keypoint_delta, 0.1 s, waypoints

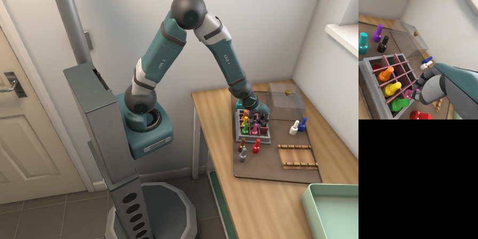R 310 814 772, -5 100 -9, 97 7 23, 4, tips 15 37 124, 21 54 125, 4 59 127. Base. Camera 908, -2 71 70, 100 2 0

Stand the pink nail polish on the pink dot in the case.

R500499500504501501495501499t500502500i500499500m500497499
